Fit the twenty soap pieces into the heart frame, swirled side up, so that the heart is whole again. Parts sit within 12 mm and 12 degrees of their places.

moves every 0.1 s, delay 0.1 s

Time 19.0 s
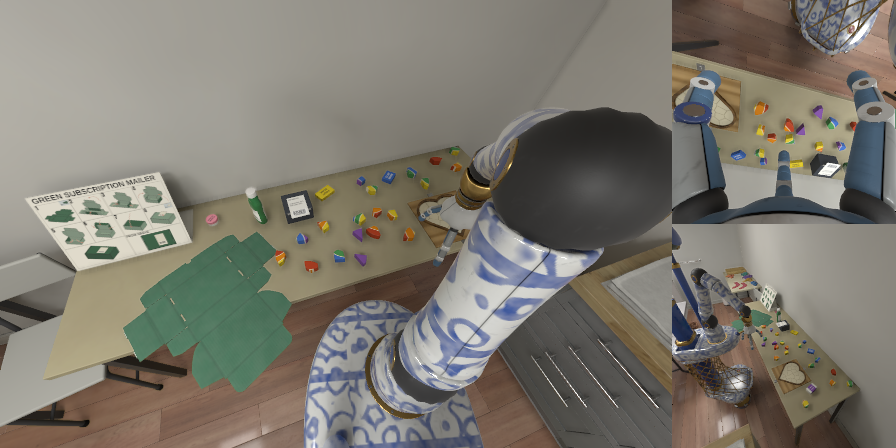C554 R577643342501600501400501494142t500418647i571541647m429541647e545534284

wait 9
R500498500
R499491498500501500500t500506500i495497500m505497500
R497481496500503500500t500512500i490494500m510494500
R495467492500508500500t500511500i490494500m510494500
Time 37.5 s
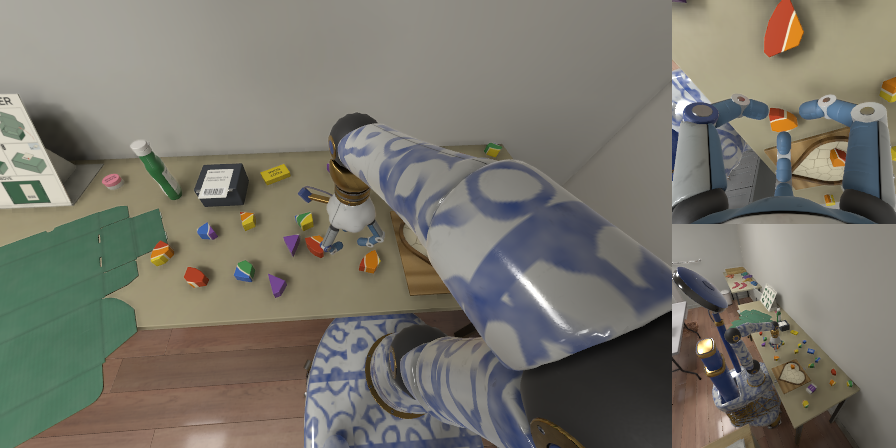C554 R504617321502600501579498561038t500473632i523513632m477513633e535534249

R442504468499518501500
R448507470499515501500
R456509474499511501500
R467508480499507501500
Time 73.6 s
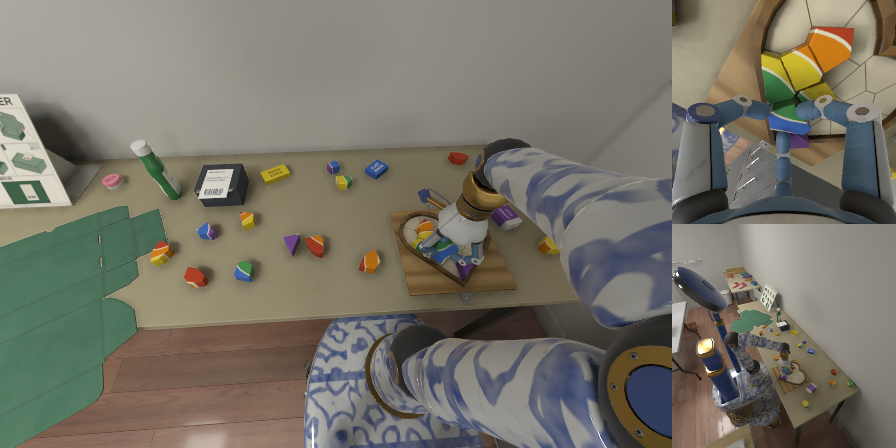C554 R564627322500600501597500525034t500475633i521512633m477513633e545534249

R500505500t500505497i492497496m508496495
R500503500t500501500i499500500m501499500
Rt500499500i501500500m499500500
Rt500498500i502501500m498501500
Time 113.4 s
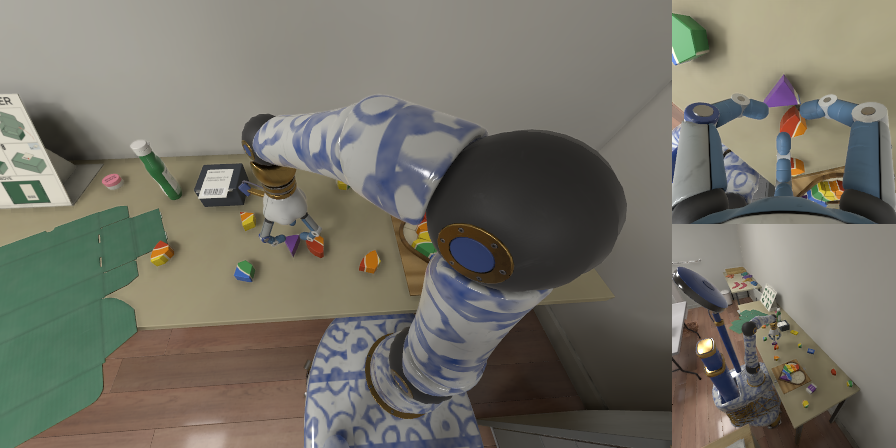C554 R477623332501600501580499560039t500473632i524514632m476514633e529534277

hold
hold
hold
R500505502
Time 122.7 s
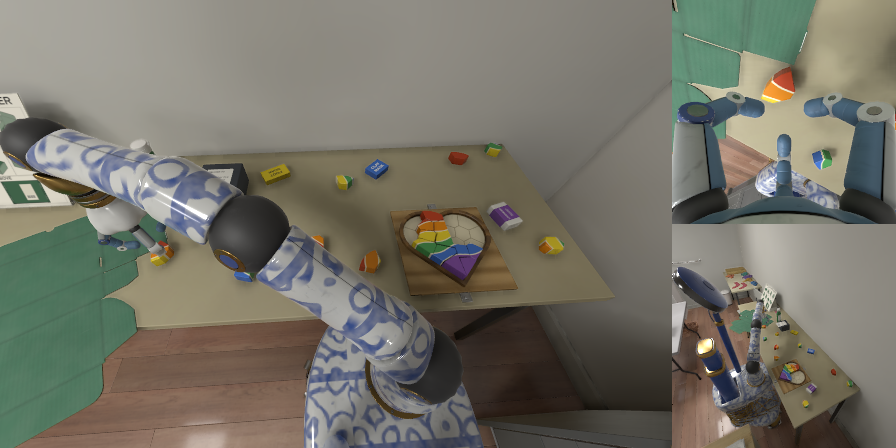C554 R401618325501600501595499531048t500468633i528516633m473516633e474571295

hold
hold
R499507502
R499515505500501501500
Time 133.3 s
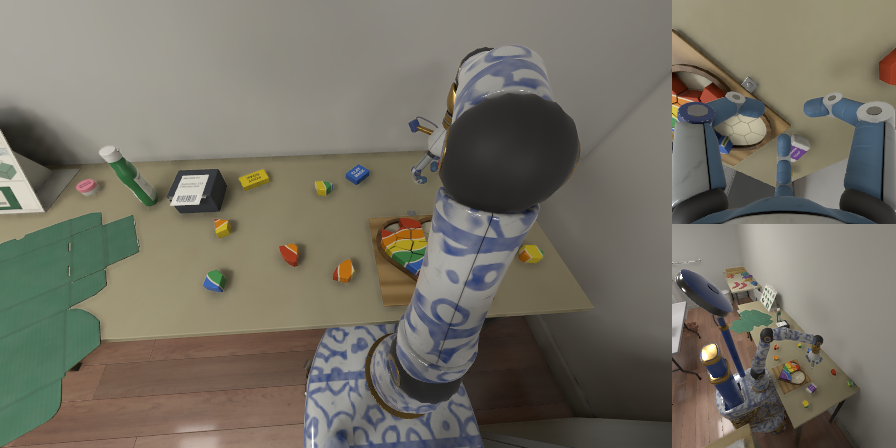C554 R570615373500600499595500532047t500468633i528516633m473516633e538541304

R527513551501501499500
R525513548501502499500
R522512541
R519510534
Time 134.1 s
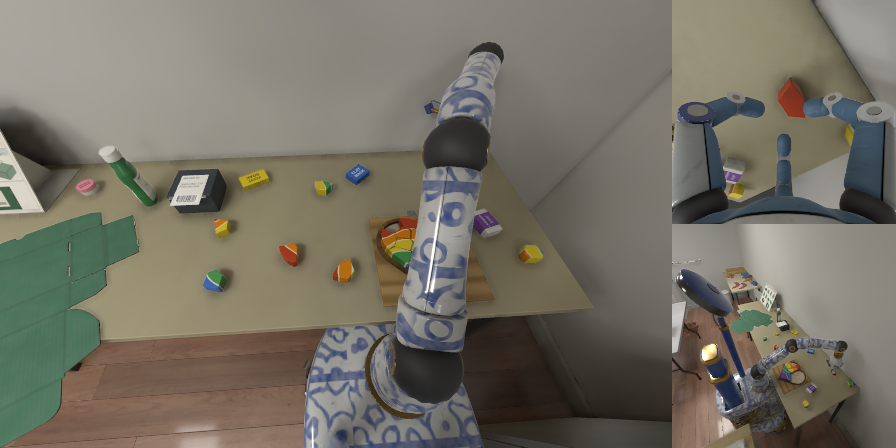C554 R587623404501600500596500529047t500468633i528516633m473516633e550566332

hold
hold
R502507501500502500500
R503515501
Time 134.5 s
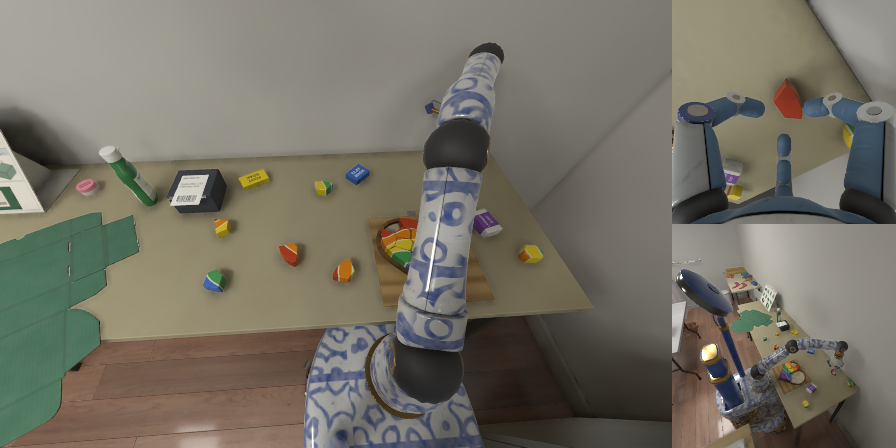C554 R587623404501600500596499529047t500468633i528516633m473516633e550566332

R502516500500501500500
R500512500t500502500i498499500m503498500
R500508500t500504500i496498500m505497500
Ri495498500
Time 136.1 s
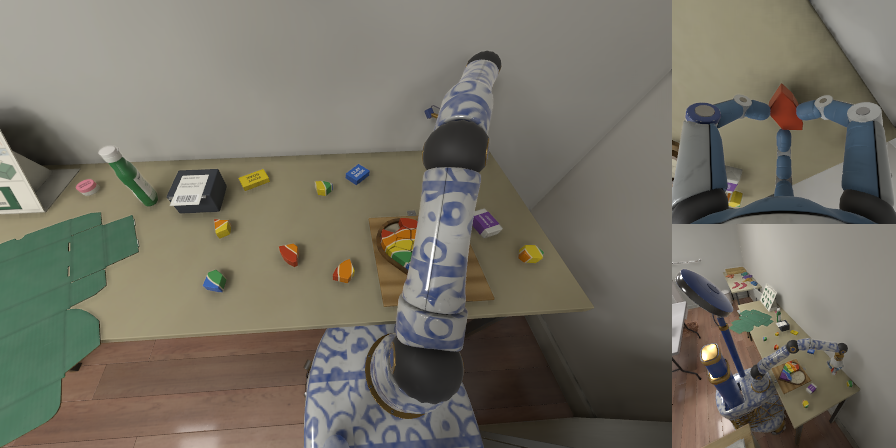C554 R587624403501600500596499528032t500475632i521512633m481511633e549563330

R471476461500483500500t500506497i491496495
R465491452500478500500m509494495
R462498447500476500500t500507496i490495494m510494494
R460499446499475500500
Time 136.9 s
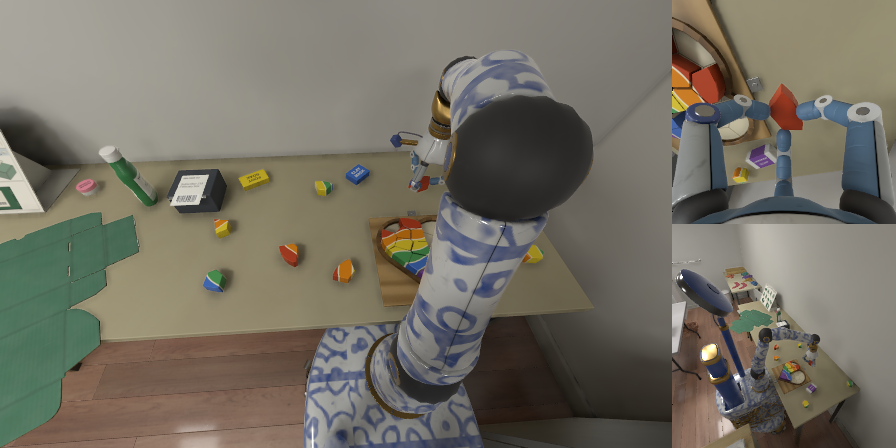C554 R556617362501600502559498581032t500475632i521512632m481511633e538534282

R466502455498480500500
R473503462499485500500
R482505475499492501500
R488506485
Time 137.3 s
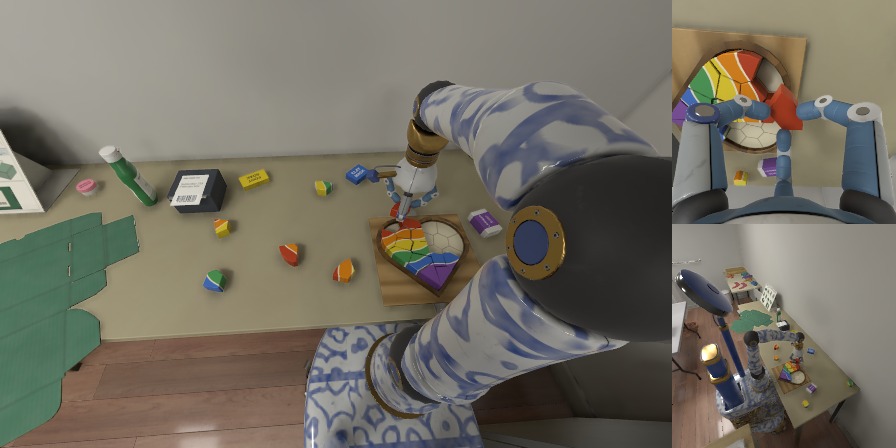C554 R543618344501600502536498593032t500475633i521512632m481511633e542532266

R494505493
hold
hold
hold
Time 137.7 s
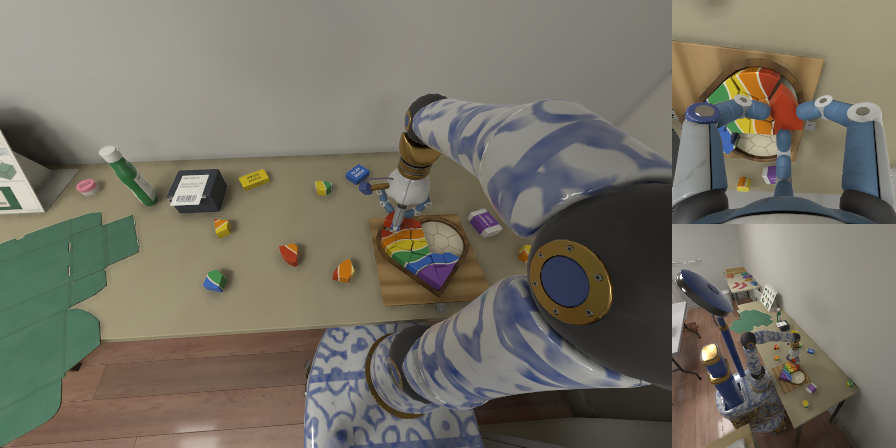C554 R540620341501600501535499594032t500475633i521512632m481511633e542532264

R500501500500499500500
R500503501501499501500
R499504501501499501500
R499505501501499501500
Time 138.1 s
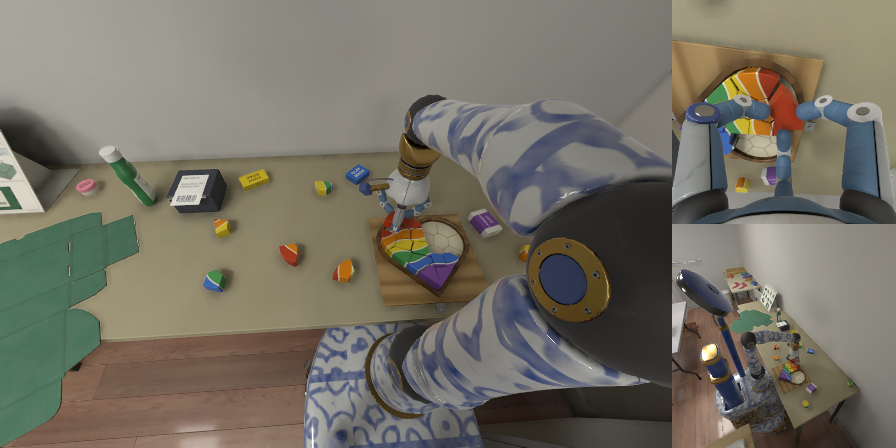C554 R540621342500600502534498594032t500475633i521512632m481511633e542532265

R500505500
R501505500
R501505500
R501505499
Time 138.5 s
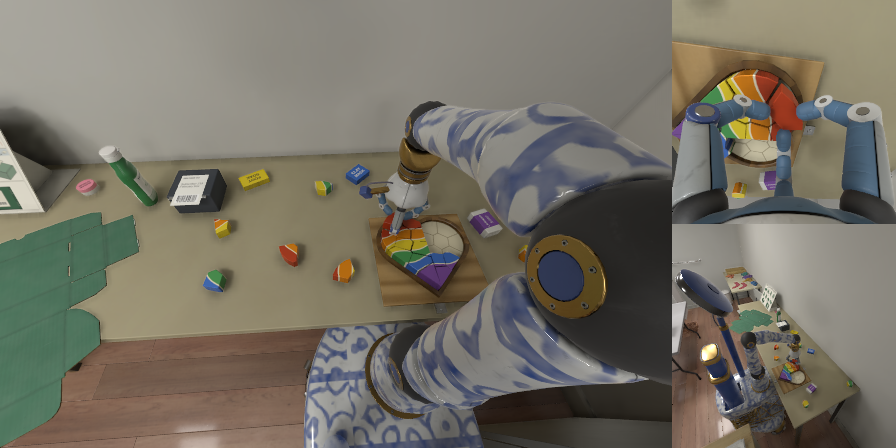C554 R540623342499600502533498594032t500475633i521512632m481511633e542532265

R501505498
R501505498
R501505499
R501505499
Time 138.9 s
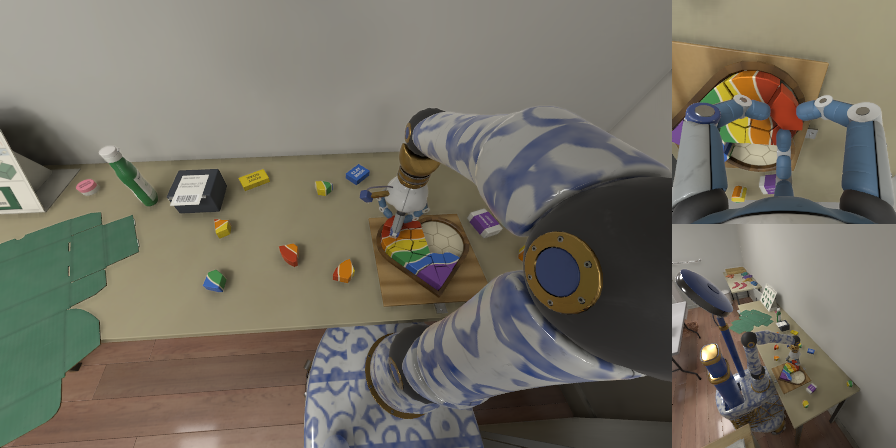C554 R541626341499600502533498594032t500475633i521512632m481511633e542532266

R500505500t500507496i490496494m509493494
R500504501t500503498i496498498m504497498
R500502500t500499500i501500500m500501500
Ri501501500m499501500
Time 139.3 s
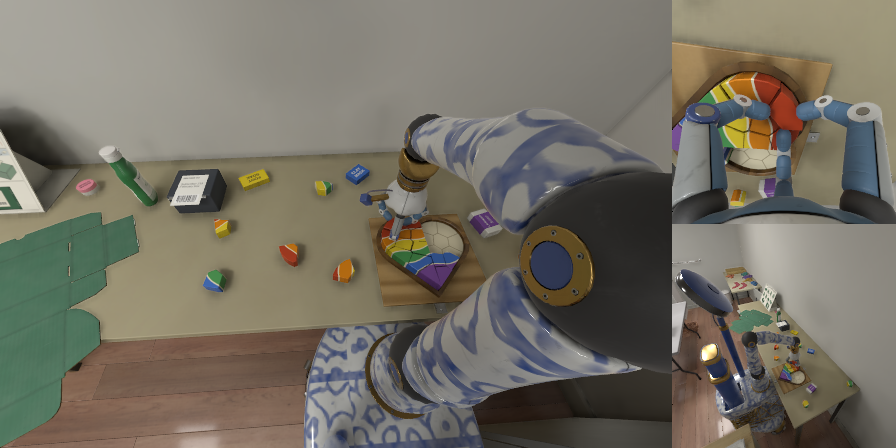C554 R541628341499600502533498594032t500474632i521511632m481511633e542532266

Rt500498500i502501500m498501500
Rt500497500i503502500m495503500
Rt500498500
hold
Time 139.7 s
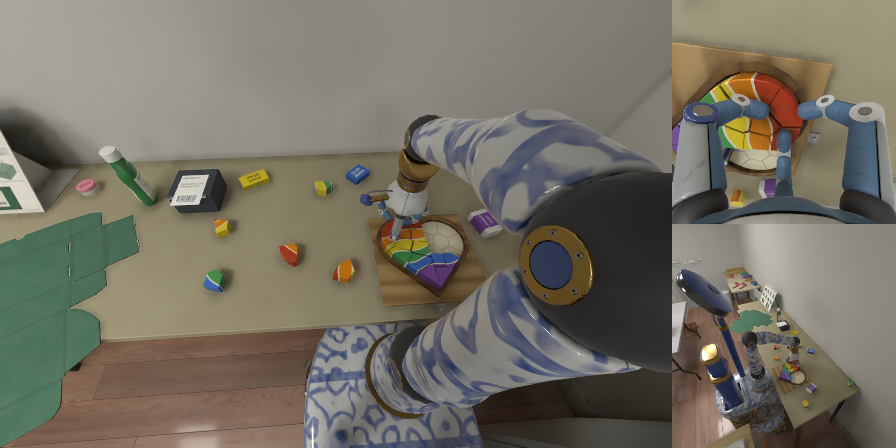C554 R541628341499600502533498594038t500472632i523513632m478513633e542532266

hold
R500490500i501501500
R502480502501499500500t500495502i505504503m495503502
R512475513502499499500t500494503
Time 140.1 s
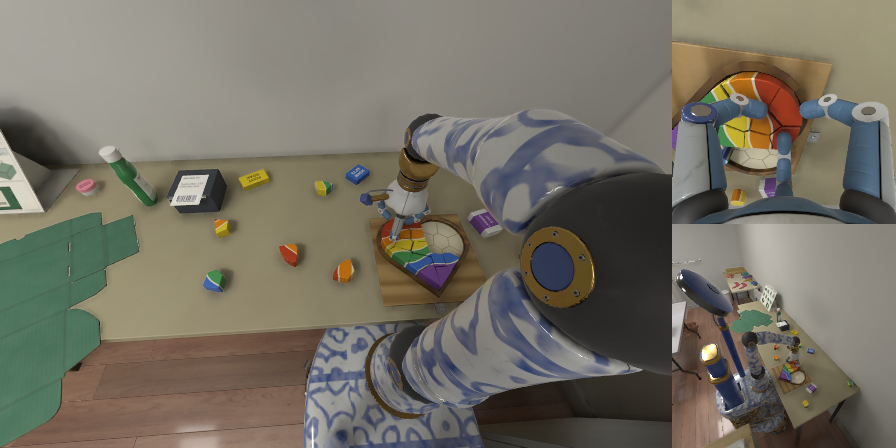C554 R541625341499600503533498594041t500471633i525514633m476514633e542532264

R525475524502498499500
R537485535502497498500t500498501m498501501
R544495541503497497500i501500500
R547500544504496497500
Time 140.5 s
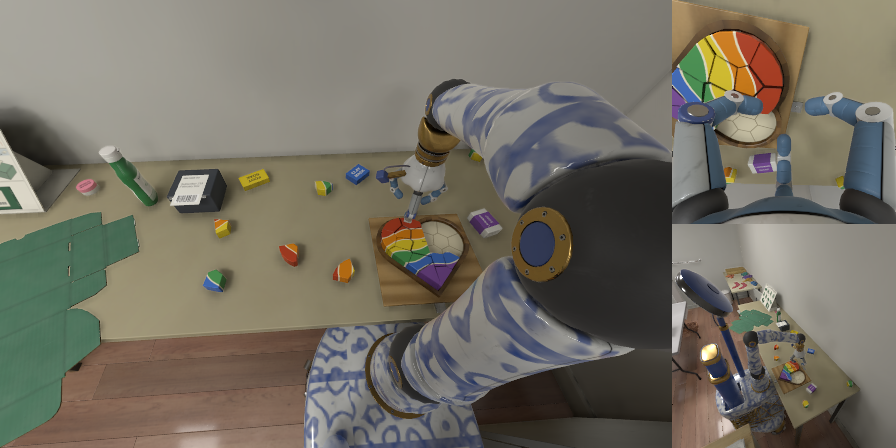C554 R553616353501600505530494595052t500466635i529517635m471517635e540533276

R547501544504496497500
R548501544504496496500
R548501544505496496500
R548501544505496497500e506518546
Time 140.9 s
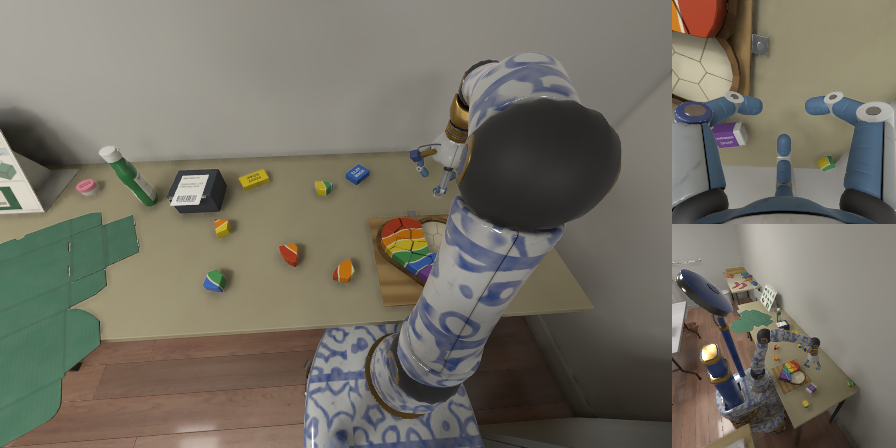C554 R574616372505599510523489597052t500466635i529517635m471517635e541538296

R547502544504496497500
R546502544504496496500
R547502544505497496500
R546502544505497497500
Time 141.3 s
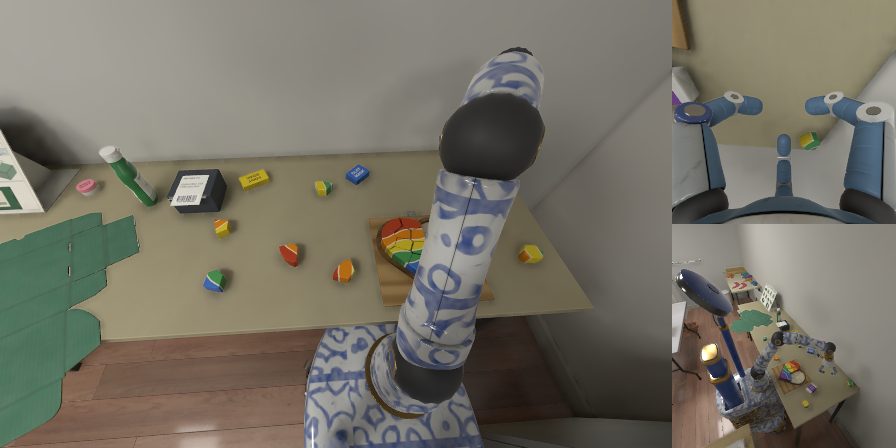C554 R595616391508599515517484597052t500466635i530517635m471517635e548550316

R545502542504496497500
R539502537504497497500
R532502531503498498500
R522501522
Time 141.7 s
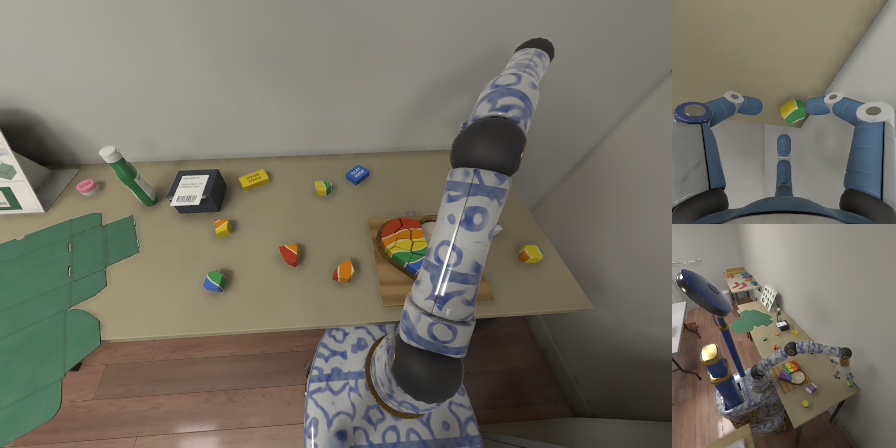C554 R614616408511597520513479597052t500466635i530517635m471517635e564569331

R515502515
R507501508
R503501503
hold
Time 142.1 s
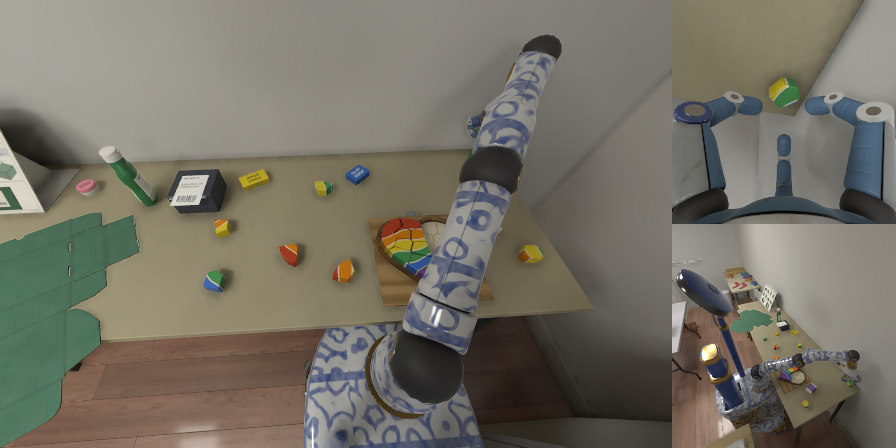C554 R619617413511597521512478597052t500466635i530517635m471517635e572580334

hold
R500503501500495499500t500500501m499500501
R501507501500489497500
R501511502499483496500
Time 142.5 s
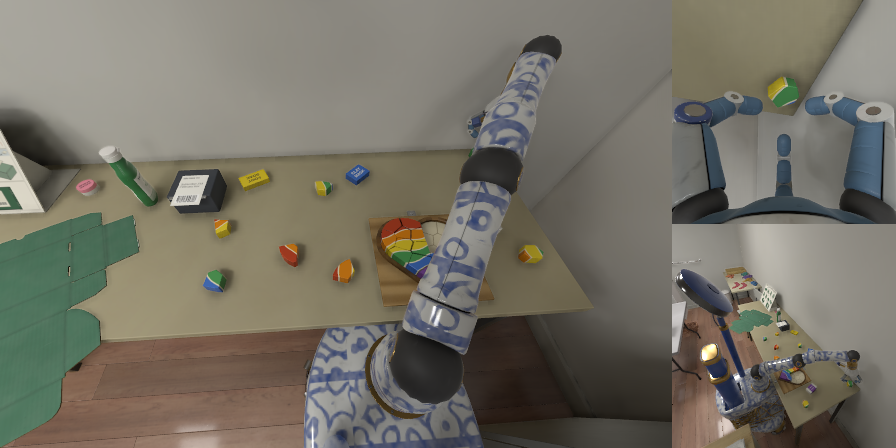C554 R620618414512597521507478597053t500466636i530517635m470517636e570578334

R501513502498479495500
R502516502498479494500
R501516502499482495500
R501518502499490497500
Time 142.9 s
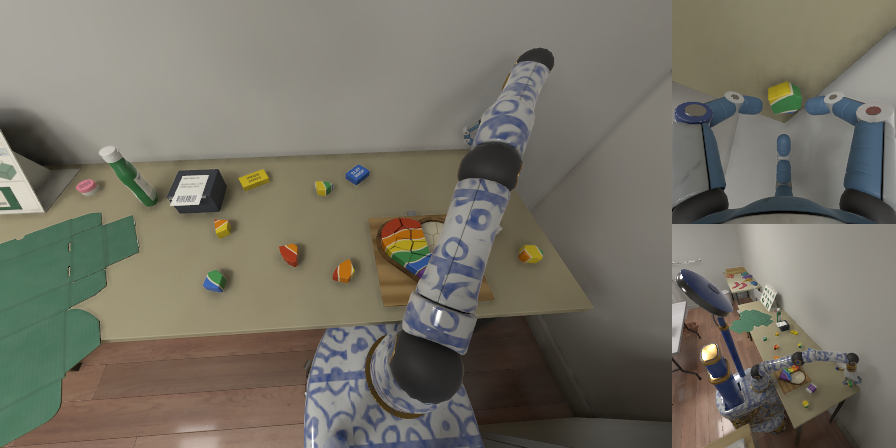C554 R620624415513597522476481595053t500466636i530517635m470517636e569576334

R502520502
R501516501
R501511501t500502498i498499498m502499497
R500505501t500505496i496498497m504498496
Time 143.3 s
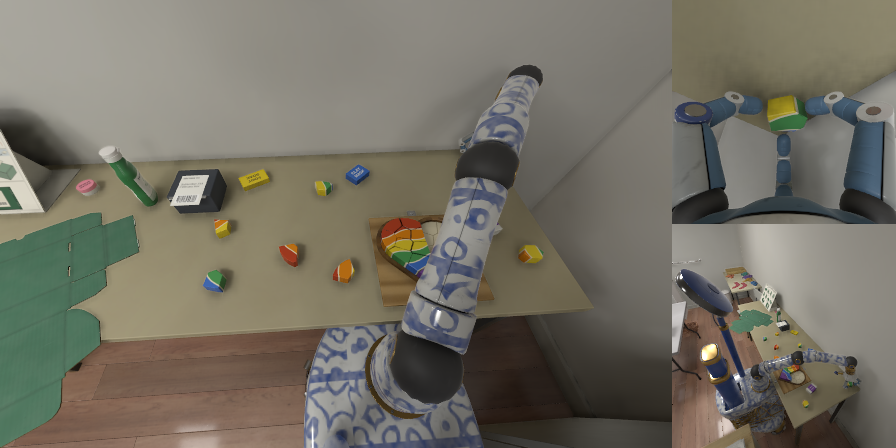C554 R621632415513597522470483594053t500466636i529517635m470517636e568577334

Ri496498498m504498497
Ri496498499m504498499
Ri495497500m504498500
Rt500501500m504498500
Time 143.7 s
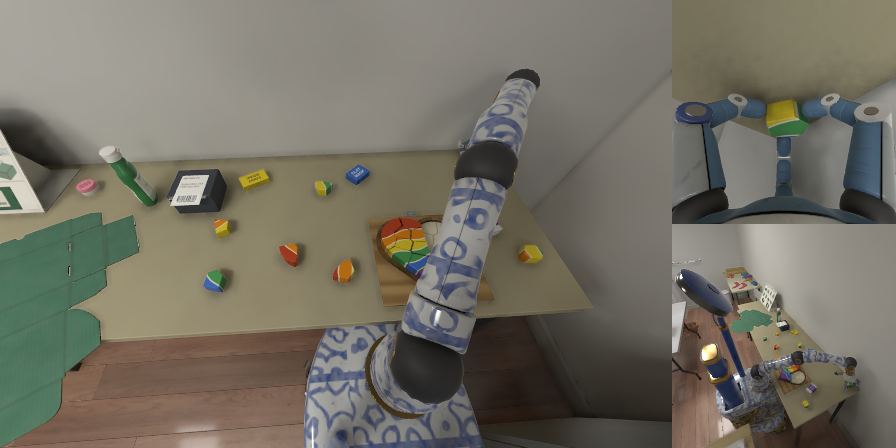C554 R621633416513597522470482594043t500470632i525514633m475514633e568577334

Rt500502500i498499500m502499500
Rt500503500i500500499m500500499
Rt500501500i498499499m502500499
Rt500503499i494497498m505497498
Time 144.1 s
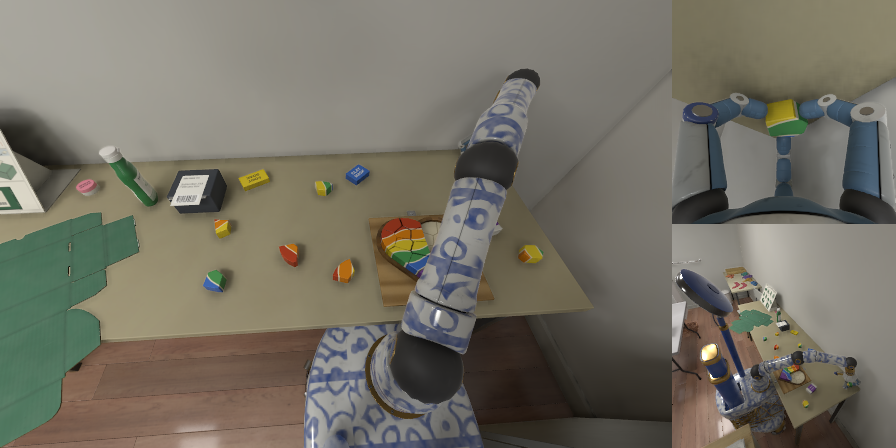C554 R621633416513597522470482594040t500472633i524514633m475514633e568577334

Rt500505498i491495496m509495496
Rt500506497i490495495m510495495
Rm509496496
hold
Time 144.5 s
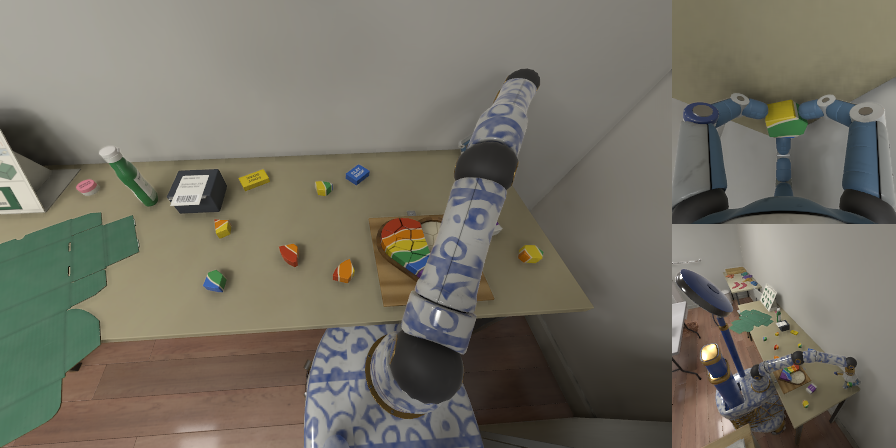C554 R621633416513597522470482594038t500472632i523513633m477513632e568577334

hold
R497497494
R493494486
R489494477
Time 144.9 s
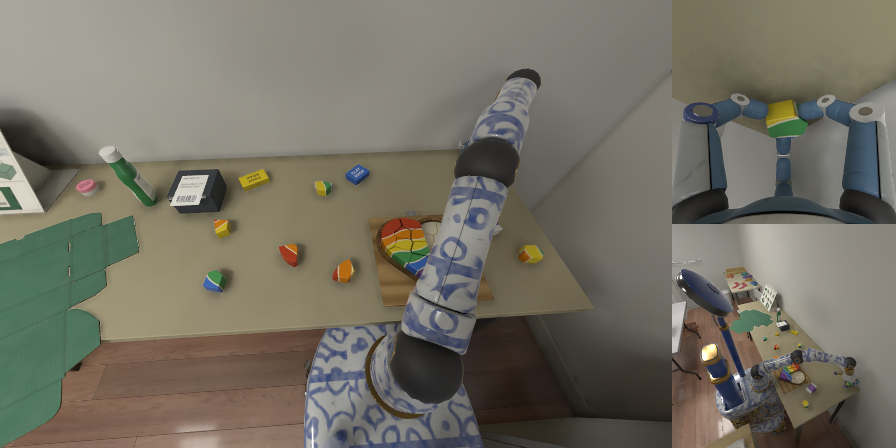C554 R619632413513597522470482594038t500473632i523513633m477513632e565572332

R486496471
R486498472
R488500476
R491503483
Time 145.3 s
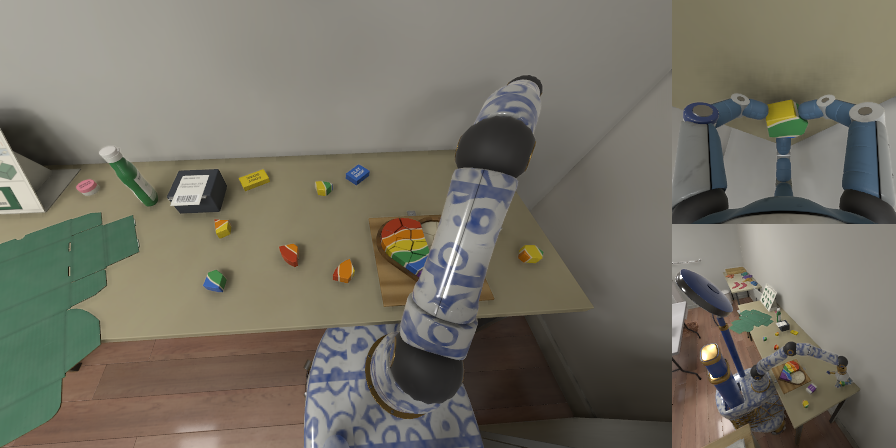C554 R613631401513596523470482594037t500473632i523513633m477513632e558557323

R494504489t500505498i493496496m506497498
R497503495t500502499i497499499m502499499
R499500498t500499500i500501500m499500500
Rt500498500i501501500m499501500
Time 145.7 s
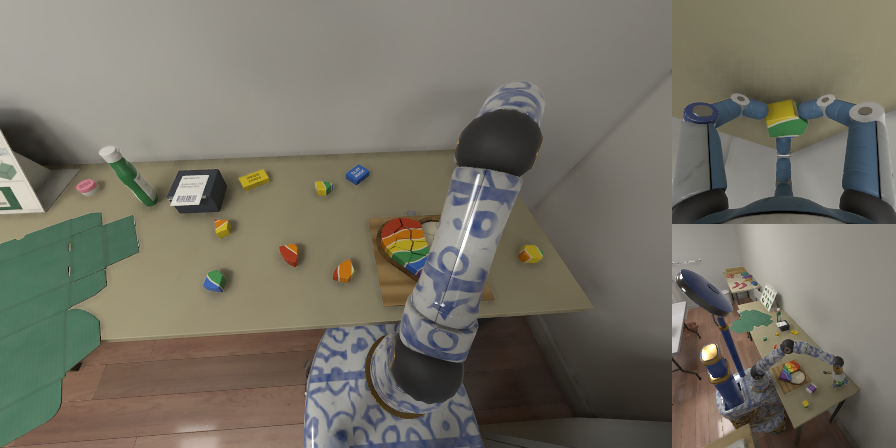C554 R611632398513597522470482594039t500472632i523513633m476513632e556555321

Rt500498500i502501500m499501500
Rt500497500i502501500m498501500
Rt500496502i506503502m496503503
Rt500496502m496503503
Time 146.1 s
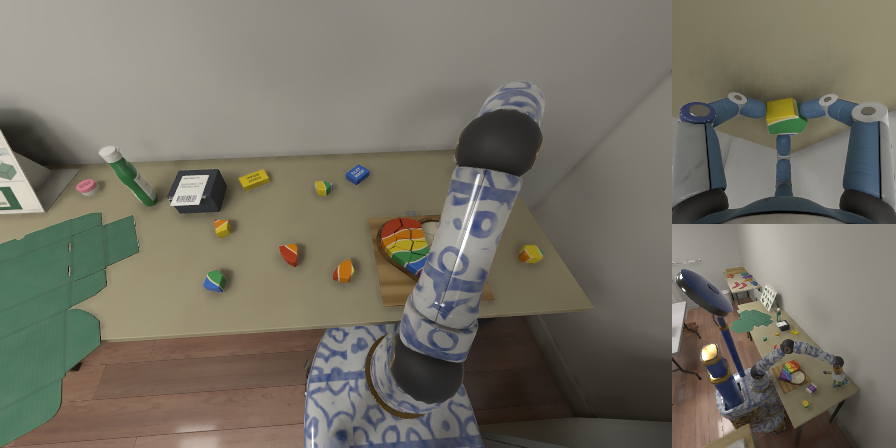C554 R611632398513597522470482594045t500469633i526515634m473515633e556555321

Ri504503502
Rt500499501m498501501
hold
hold
R500491500t500502499i500499500m501500500
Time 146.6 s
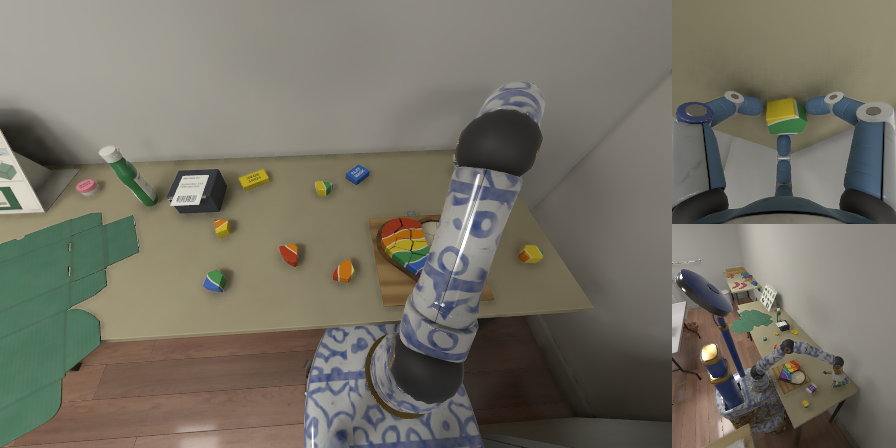C554 R611632398513597522470482594052t500466635i530517636m470517635e556555321

R500484500498496500500t500504498i496497499m504498499
R499484500492485501500t500501498i498499497m502499497e507510508
R499487502487475503500t500501500i498499499m502499499e515522517
R500489503486472503500t500502500i496498499m504498499
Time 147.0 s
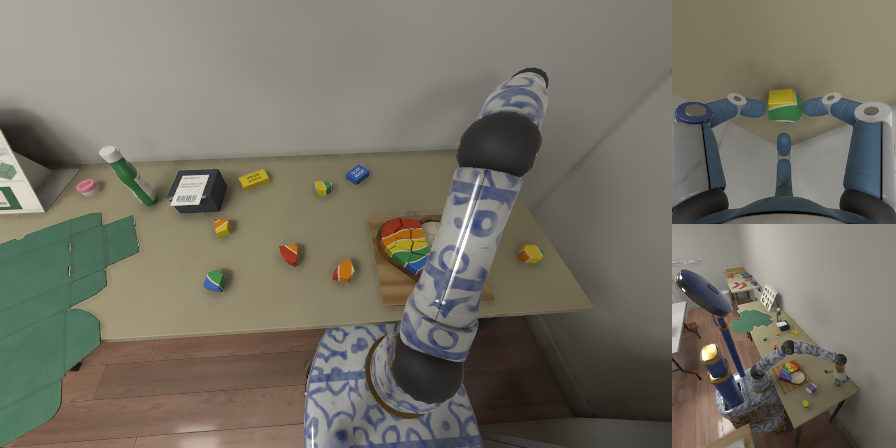C554 R611625398508599514451492587047t500469633i527516634m473516633e559559324

R500491503488475504500t500506498i492496497m507496497
R499494503492482504500t500499499i500500498m500500498
R500496502495488503500i504502500m496502500
R500497501497493501500i505503501
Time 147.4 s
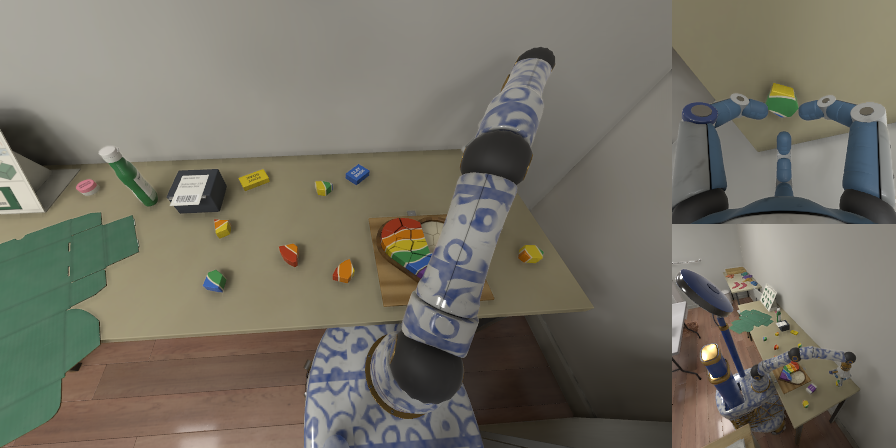C554 R611622399501600501428500570043t500470632i525514632m475514632e567571331

hold
Rt500499500
hold
R500501500
R501505500500502500500
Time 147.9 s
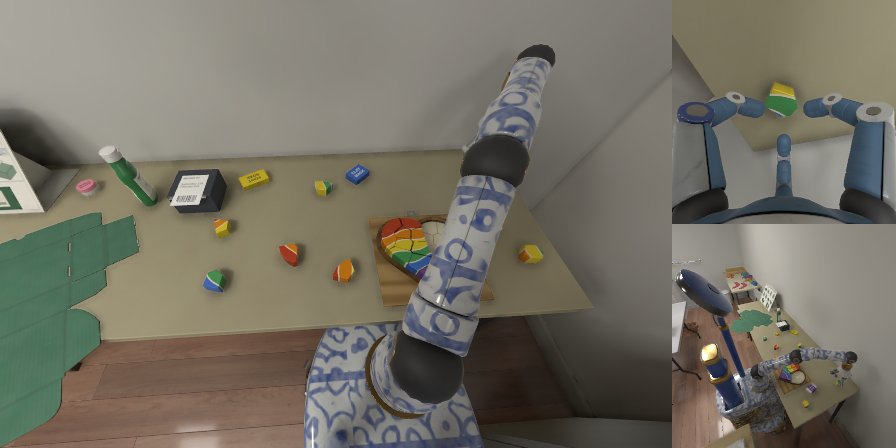C554 R611622399501600500427500568048t500468632i527516633m472516633e568572331

R502510500500504500500
R502513499500504500500
R501513499500504500500
R500511500
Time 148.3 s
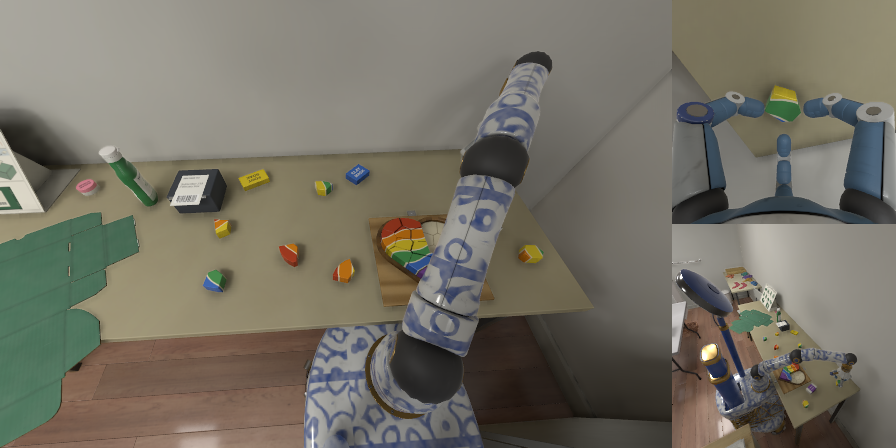C554 R612627399500600500430500572048t500468632i527516633m472516633e567572331

R500508500t500502500i497498500m502499500
R500504500t500504500i496497500m504498500
R500502500t500504500i496497500m505497500
Ri495497500m505497500
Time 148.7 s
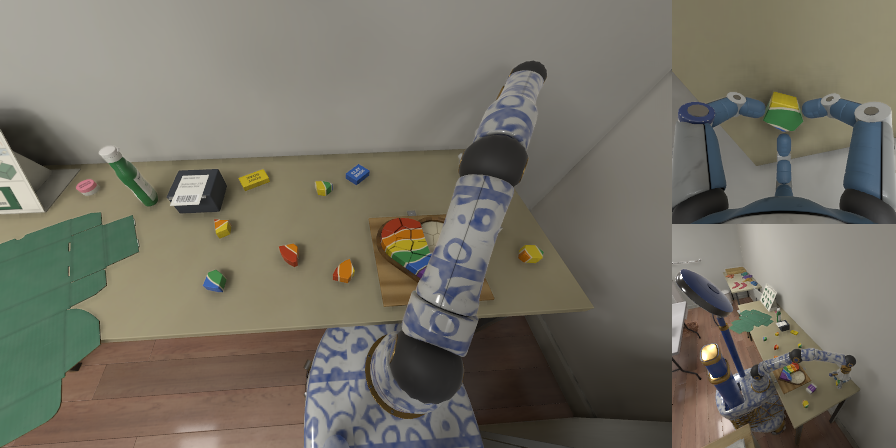C554 R612630399500600500431500573042t500471632i525514633m475515633e567572331

Rt500505500i495498500m505497500
Rt500505500i495498500m505497500
Rt500501500i498499499m502499499
Rt500503498i495496496m505497496
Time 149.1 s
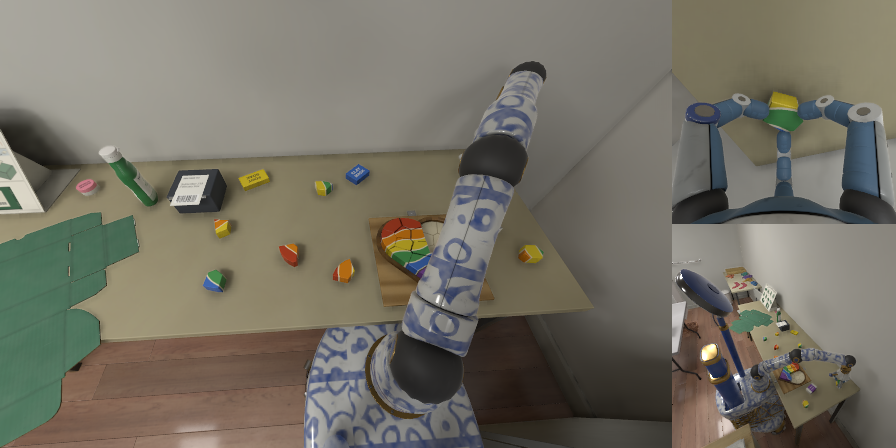C554 R612630399501600500431500573035t500474633i521513634m478513634e567572331

hold
R500499500i495497497
R500492500t500504498m505497498
R499482498500501500500i494496496m506497497
R494471489501508500500t500505497i493496496m506496497
